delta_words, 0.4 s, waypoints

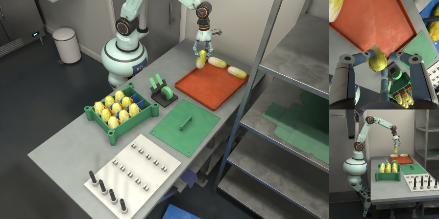R 240 911 1270, 11 98 -17, -41 -12 -91, 43, tips 0 -33 146, 19 11 143, -28 18 147. Base. Camera 1152, 0 74 67, 100 -1 0

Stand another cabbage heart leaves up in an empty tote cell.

R left 149 up 34 near 64 tipnear 3 cw 9 tipright 1 close 15t500509498i501500500m508489496 B500500500
